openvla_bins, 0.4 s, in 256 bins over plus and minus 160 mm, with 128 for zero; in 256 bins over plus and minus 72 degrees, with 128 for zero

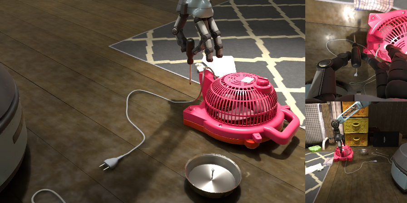R 127 -182 1200, -5 90 43, 77 31 -56, 19, tips 0 -24 175, 30 94 176, 0 19 177, -30 94 176. Camera 707, 1 -85 -53

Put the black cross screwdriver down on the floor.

126 129 126 131 187 162 7 128 128 128 128 128 128 128 128 128 128 128 128
